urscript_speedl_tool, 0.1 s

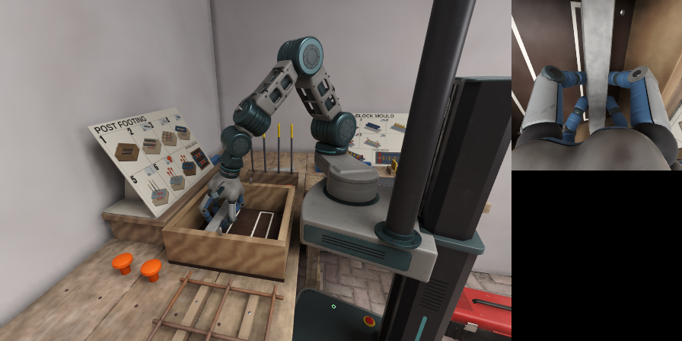R -125 409 625, -25 97 7, -51 -19 84, 48, tips 0 -34 156, 33 0 157, 0 33 157, -34 0 157. Base. Camera 470, -1 37 93, 100 3 0

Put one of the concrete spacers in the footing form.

speedl(in_tool([-0.013, -0.010, 0.053, 0.00, 0.00, 0.00]), a=5)
rq_move(202)
set_thumb([0.000, 0.000, 0.000])
set_index([0.000, 0.000, 0.000])
set_middle([0.000, 0.000, 0.000])
set_ring([0.000, 0.000, 0.000])
set_base([0.000, 0.000, 0.00])
